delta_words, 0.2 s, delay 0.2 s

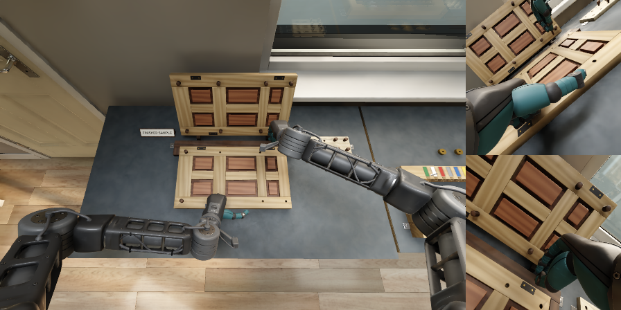R 154 696 335, 0 100 0, 0 0 100, 4, tips 16 35 124, 24 53 125, 7 57 126, -10 43 56. L -45 767 86, 0 100 3, -14 3 -99, 0, tips 109 -41 66, 20 -42 64, 7 -43 63, -10 -38 58. Base. Head 0 69. Camera 785, 0 93 36, 100 0 0

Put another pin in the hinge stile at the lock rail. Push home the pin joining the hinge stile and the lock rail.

R left 100 near 14 close 4t500511497i499497499m499492497r500499500 L left 3 up 21 away 2 tipnear 1t500500500i500501500m497505505r500500500 B500500500 E500500
